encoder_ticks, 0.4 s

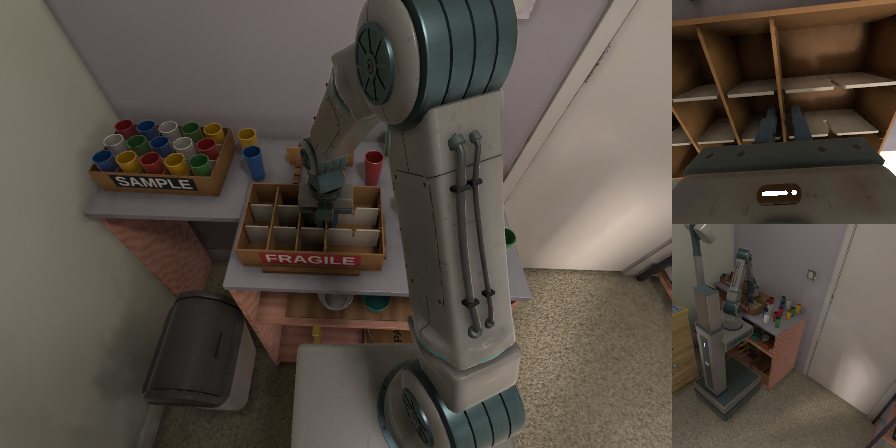R joints -22 27 2 121 -2 31 28, 446 171 52, 0 0 -100, -4 -100 0, 22. Torso joints 483. Base. Head 0 54. Camera -3 150 684, 58 0 -81, 0 -100 0
1799,2357,2075,3429,2025,2405,2363,22,483,0,0,2048,2048,2667

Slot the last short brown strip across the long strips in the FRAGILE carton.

1799,2341,2075,3429,2026,2419,2363,22,483,0,0,2048,2048,2667
